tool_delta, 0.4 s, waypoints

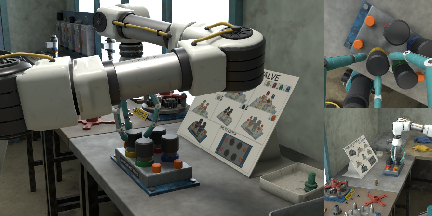R -75 334 1018, 1 100 0, 44 0 -90, 51, tips 0 -32 199, 28 16 200, -28 16 199. Camera 433, 0 25 97, 100 0 0

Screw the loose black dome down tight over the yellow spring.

R500500500500500519476t500509499i489494498m510494498
